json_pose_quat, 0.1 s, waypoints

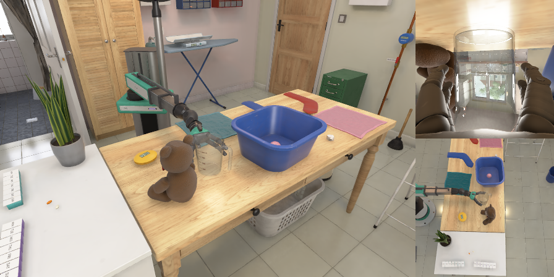R 813 556 43, 87 41 -26, -43 90 0, 126, tips 18 -74 147, 18 74 147, -18 74 147, -18 -74 147. Camera 1659 624 614, -86 -7 -50, -8 100 -1
{"arm": {"position": [0.813, 0.556, 0.043], "rotation": [0.594, -0.175, 0.774, 0.133], "gripper": 0.126, "thumb": [0.018, -0.074, 0.147], "index": [0.018, 0.074, 0.147], "middle": [-0.018, 0.074, 0.147], "ring": [-0.018, -0.074, 0.147]}}

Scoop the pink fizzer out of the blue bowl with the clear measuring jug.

{"arm": {"position": [0.812, 0.556, 0.044], "rotation": [0.590, -0.173, 0.777, 0.134], "gripper": 0.118, "thumb": [0.018, -0.067, 0.147], "index": [0.018, 0.066, 0.147], "middle": [-0.018, 0.066, 0.147], "ring": [-0.018, -0.066, 0.147]}}
